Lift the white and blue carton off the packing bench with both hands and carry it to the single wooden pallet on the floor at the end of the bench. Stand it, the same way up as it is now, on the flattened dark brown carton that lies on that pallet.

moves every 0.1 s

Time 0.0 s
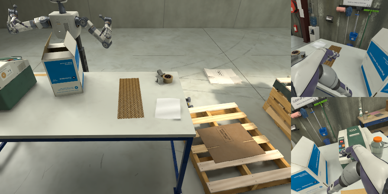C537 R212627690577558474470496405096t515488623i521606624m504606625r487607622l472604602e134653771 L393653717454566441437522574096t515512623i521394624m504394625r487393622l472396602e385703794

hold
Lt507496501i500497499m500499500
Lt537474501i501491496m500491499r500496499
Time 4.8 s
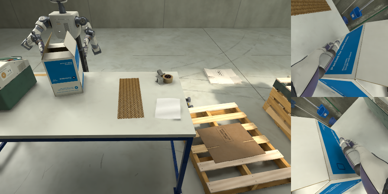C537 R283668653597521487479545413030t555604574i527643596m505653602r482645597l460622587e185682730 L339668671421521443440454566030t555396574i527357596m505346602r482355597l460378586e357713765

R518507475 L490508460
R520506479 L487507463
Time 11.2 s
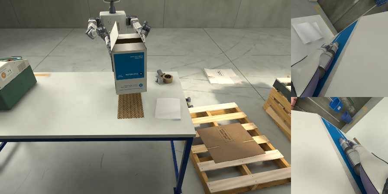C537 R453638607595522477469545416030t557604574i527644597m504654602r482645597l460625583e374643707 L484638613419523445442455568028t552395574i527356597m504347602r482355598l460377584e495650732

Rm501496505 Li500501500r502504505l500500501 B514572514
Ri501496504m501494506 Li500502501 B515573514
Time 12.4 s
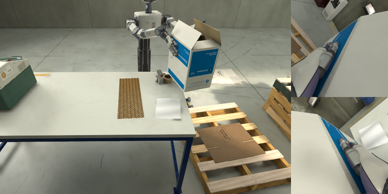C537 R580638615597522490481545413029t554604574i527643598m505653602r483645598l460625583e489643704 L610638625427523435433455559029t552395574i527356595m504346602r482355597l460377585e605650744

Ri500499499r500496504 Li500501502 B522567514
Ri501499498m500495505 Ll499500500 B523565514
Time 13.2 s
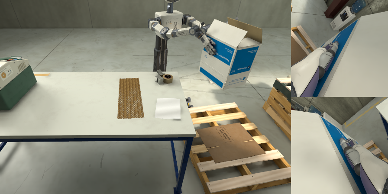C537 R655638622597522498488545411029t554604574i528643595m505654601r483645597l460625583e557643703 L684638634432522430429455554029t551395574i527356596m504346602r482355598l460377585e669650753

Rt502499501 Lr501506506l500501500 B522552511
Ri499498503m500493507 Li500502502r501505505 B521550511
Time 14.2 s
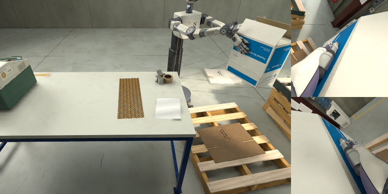C537 R721638629597523505494545411029t555604575i527643597m504653602r482645598l460625583e617643703 L749638644438523425425455549028t551395574i527356597m504347602r482355598l460377585e725650761

Rm502493508 B513526506
Rt501499500i500498503r501495505 Li500503503l500500501 B512524506
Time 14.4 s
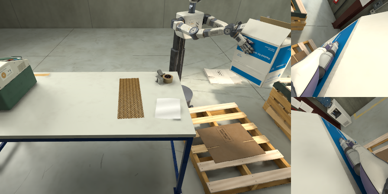C537 R729638630597523506495545411030t556604575i527643597m504653602r482645598l460625583e625643703 L757638645438523425425455548029t551395574i527356596m504347602r482355598l460377584e733650762

Rt502499500 Li500503503 B510519505
Rt501499500 B505509504
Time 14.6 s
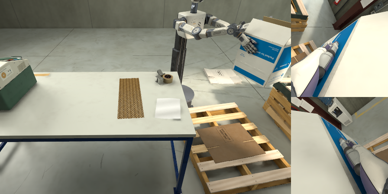C537 R736638631597523506495545411030t556604574i527644597m505653602r483645598l460625583e631643703 L764638646439523424424455547028t551395574i527356596m504347602r482355598l460377585e738650763

Ri499498502m501493507 Li500503504r502505505 B501501503
Rt500500501i499499502 Ll500499499 B499499502
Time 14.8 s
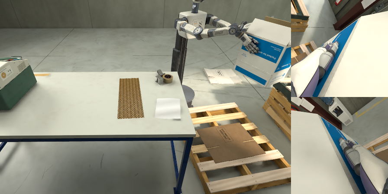C537 R739639632597523507496545411030t556604574i527644597m505653602r483644598l460625583e632643703 L767639647439522424424455547028t551395574i527356596m504347602r482355598l460377585e739650763

B499500502
Ll500499498
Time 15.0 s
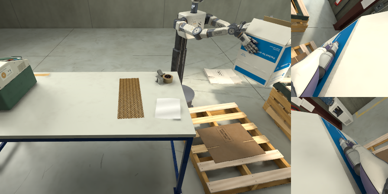C537 R736638632597522507496545411030t556604574i527644597m504653602r482644598l460625583e632643703 L764638647440523424424455547028t551395574i527356596m504347602r483355597l460376585e739650763

Rt501499500m501494507r501496505 Lr501505505
hold
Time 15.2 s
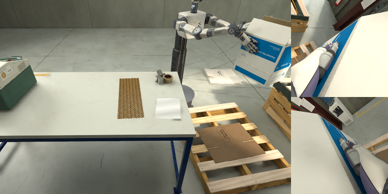C537 R737638632597522507496545411030t556604574i526644597m504654602r482645597l460625583e632643703 L765638647440523423424455547028t551395574i527356597m504347602r483355597l460377586e739650764

Ri500498503 Ll499500500
Rt500500501r501496504
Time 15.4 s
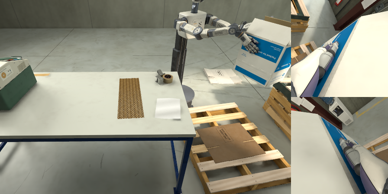C537 R738638632597523507496545411030t555604574i527644597m505654602r483645597l460625583e632643703 L766639647440523424424455547028t551395574i527356597m504347602r482356598l460378586e739650764

Rt503499501m500493507r500495505 Ll500499499
Rt501499501r500496504 Ll500498497
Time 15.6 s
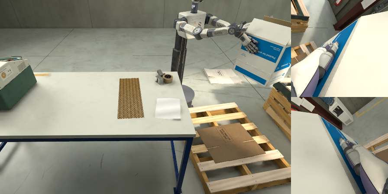C537 R737638632597522507496545411030t557604574i526644597m504653602r482645598l460625583e632643703 L765638647440523423424455547028t551395574i527356597m504347602r482355597l460377585e739650764

Ri500497503 Li499504504m502508509
Rt499500500i500498501m501494506
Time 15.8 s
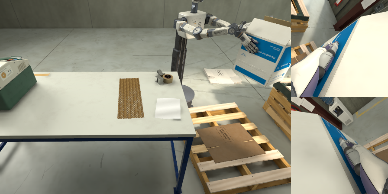C537 R737638632597522507496545411030t556603575i527643597m504653602r482645598l460625583e632643703 L766638647440523423424455547028t551395574i527356597m504347602r482355597l460377585e739650764

Ri500497502 Ll500499498
Rt499500500i500499501 Lm503508508
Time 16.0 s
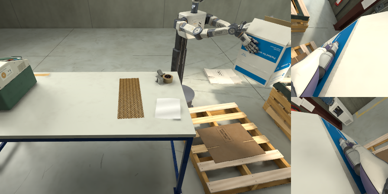C537 R738638632597523507496545411030t556604574i527643598m504653602r482645598l460625583e632643703 L766638647440523423424455547028t551395574i526357597m504347602r482356598l460377586e739650764

Ri500499500 Lt500500499m503507507l500499498
Rt501500500i500499500 Ll500500499
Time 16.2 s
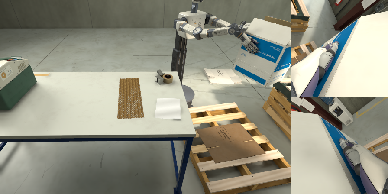C537 R737638632597522507496545411029t555604574i527643597m504653602r482645598l460625583e632643703 L766638647440523423424455546028t551395574i526357597m504347602r482356598l461378586e739650764

R508501509i500499500 L490501497i500503504m503507508r502505505
R508505509i500499499e504507502 L490505497l499499498e497505497
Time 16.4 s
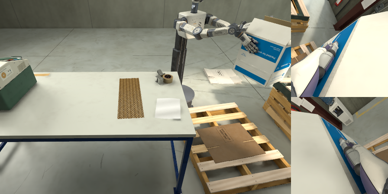C537 R737638632597523507496545411030t556604574i526643597m504653602r482645598l460625583e632644703 L766639647440523423424455547028t551395573i527357597m505347602r483356598l461378587e739650764

R508509509t498500501i500500498e504512502 L490509497t501500501m502507507r502505506e497509497
R508513508i500500498e505515503 L490512497m502507507r501504505l499499497e498512497
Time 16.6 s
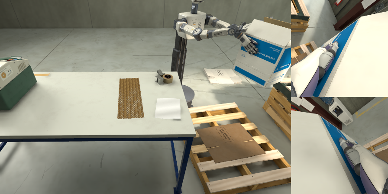C537 R737641632597523507496545411030t556604574i526644597m504653602r482645598l460625583e632646703 L766641647440523424424455547028t551395574i527356597m505347603r483356598l461378587e739653764

R508515508i501501496m501494506e504517502 L490514497t500500501i500503503l499499497e498514497
R508519509r501496504e504520502 L490518497l499499496e498518497
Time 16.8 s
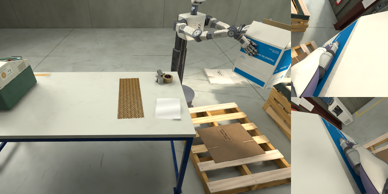C537 R738645632597523507496545411030t555604574i526645596m504654602r482645597l460625583e632650703 L766645647440523424424455547028t552395574i527356597m504347602r482356598l460378587e739656764

R508522508t498500501i501503494e503523502 L490521497t499501500m502507507e497521498
R508522508i500500499e504522502 L490521497l500499497e497521498
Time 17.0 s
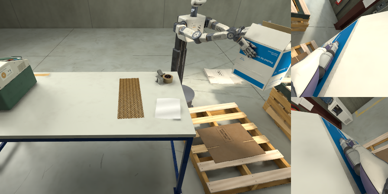C537 R738650632597522507497545411030t555604574i527645593m504654601r482645597l460625583e632655703 L766650647440523424424455547028t552395574i527356597m504347602r482355598l460378585e739661764

R508520508t498500501i500498503r501496505e504520502 L490519497t499500500l500500501e497520498
R508518509t499500501i500498504e504520502 L490517498t501500501m502507507e497519497
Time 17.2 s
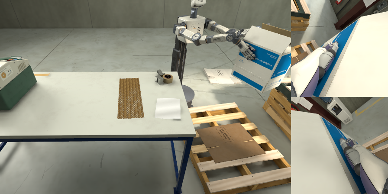C537 R738655632597522508497545411030t554604574i527645593m504654601r482645597l460625583e632659703 L766655647440523424424455547029t550395574i527356597m505347602r483355598l460377583e739666764

R508517509i500498504e504519502 L490516498t503501501e497518497
R507517508t498500501m502493507e504520502 L490517497t500500501r501504504e497517498
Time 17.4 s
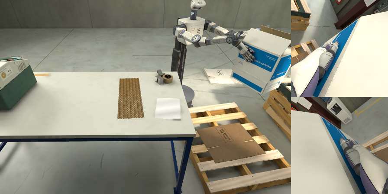C537 R738659632597522508497545411030t554604574i527644595m504654601r482645597l460625583e632663703 L766659647440523424424455547029t552395574i527356596m505346602r483355598l460377585e739670764

R507515508i500499502e504518502 L490515497i499504504e498515497
R508516508r502495505e504518502 L490516497t499500500e498516497
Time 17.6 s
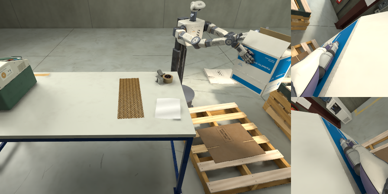C537 R738663632597522508497545411030t553605574i527644596m504654601r482645597l460625583e632668703 L766663647440523424424455547029t552395575i527356596m505346602r483355597l460377585e739674764

R508518508t497500501i499499502m502493508e504520502 L490518497e497518498
R508517508t499500501i499499501m501492509e505519502 L490516497e497517498
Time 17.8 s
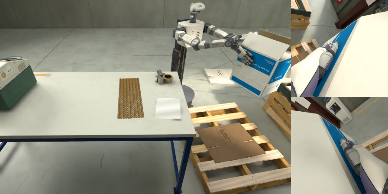C537 R737667632597522507497545411030t553605574i527645596m504654601r482645597l460625583e632672703 L766668647440523424424455547028t551395574i527356596m505347602r483355597l460377585e739679764

R508517508t498500501i499500500e504519502 L490516497e497517498
R508516509i500499501m501493508e504519502 L490516498e497517497
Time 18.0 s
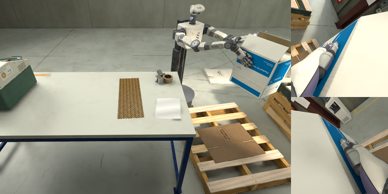C537 R738672632597522507496545411029t552605575i527644597m504653602r482645597l460625583e632676703 L766672647440523424424455547028t551395574i527356596m505346602r483355597l460377585e739683764

R508516509t499500500i500498502e504518502 L490516498e497517497
R508515509i500499500e504517502 L490515497i499504505m501508508l501500500e497515498
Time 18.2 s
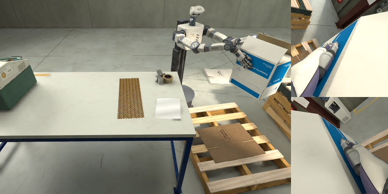C537 R738675632597522507496545411029t552605575i527644597m504653602r482645597l460625583e632680703 L766675647440523424424455547028t551395574i527356596m505346602r483355597l460377585e739687764

R508514508i500498501m502494506r501496505e504516502 L490514497e498513497
R508515508i500499500e504517502 L490515497e497515497
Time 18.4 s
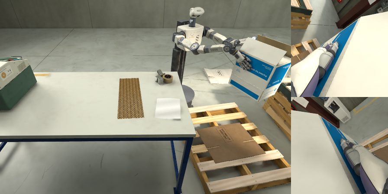C537 R738679632597522507496545411029t551605574i527644597m504653602r482644598l460625583e632683703 L766679647440523424424455547028t551395574i527356597m504347602r483355597l460377585e739690764

R508516509i500498501e504519502 L490517497r501504505e497517497
R508516509i500500499m502494506e504520502 L490517497e497517498
